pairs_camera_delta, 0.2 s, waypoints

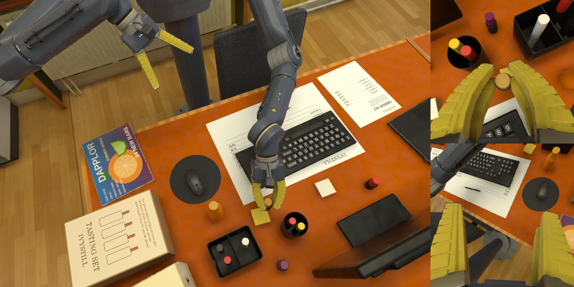R -119 -212 761, 60 57 57, -69 72 1, 110. L 170 196 844, 11 93 35, -99 10 3, 21. Camera 1754, -7 -45 -89

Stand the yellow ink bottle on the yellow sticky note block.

R: position x=+0 y=+0 z=+0 | L: position x=-16 y=+7 z=+14 rotation rx=-0.2 ry=+0.1 rz=+0.3 grip=-7
